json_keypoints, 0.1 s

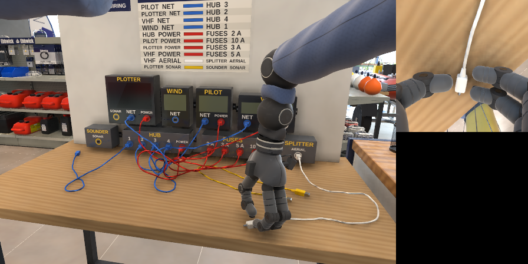R 519 -511 15, -6 9 -99, -79 -61 -1, 24, tips 0 -24 158, 15 23 160, -15 22 160. Base. Camera -103 -538 413, 93 26 -28, 27 -96 0
{"arm": {"points": [526.0, -521.7, 134.7, 536.6, -497.5, 15.6, 502.0, -523.9, 15.2], "thumb": [0.0, -23.6, 158.4], "index": [15.2, 22.6, 160.1], "middle": [-15.2, 22.3, 160.0]}, "base": [0.0, 0.0, 0.000]}

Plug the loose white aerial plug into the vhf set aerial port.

{"arm": {"points": [524.6, -521.2, 127.2, 536.7, -497.7, 8.1, 501.7, -524.0, 7.5], "thumb": [0.0, -23.7, 158.4], "index": [15.2, 23.0, 160.0], "middle": [-15.2, 22.6, 160.2]}, "base": [-0.1, 0.0, 0.000]}
